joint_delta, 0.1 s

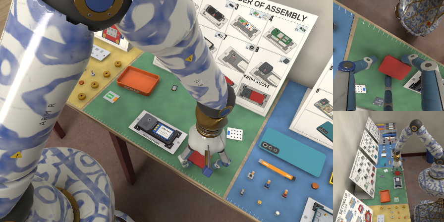R joints 17 34 -5 119 6 27 -121, 432 -140 14, 0 0 -100, -9 100 0, 64, tips 0 -38 146, 36 20 146, -36 19 146. Torso joints 538. Base. Camera 141 -272 647, 44 39 -81, 65 -76 -1

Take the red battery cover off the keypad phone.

R498501499501500498501514t500497500i508506501m494506501 B500500500
